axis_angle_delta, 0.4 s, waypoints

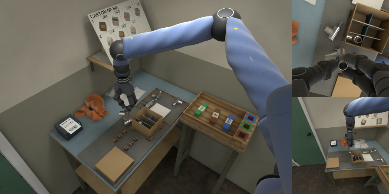R 834 -182 228, 0 0 -100, -88 -47 0, 7, tips 0 -15 176, 15 16 178, -15 15 178. Base. Camera 147 193 988, 60 -45 -67, -60 -80 0

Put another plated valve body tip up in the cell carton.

position: -0.9 -13.4 -1.1; rotation: -0.02 0.00 -1.00 27.3; gripper: 0.0; thumb: 0.0 1.2 -0.5; index: 0.0 -0.9 -0.3; middle: 0.0 -0.9 -0.4
base: 0.0 0.0 0.0
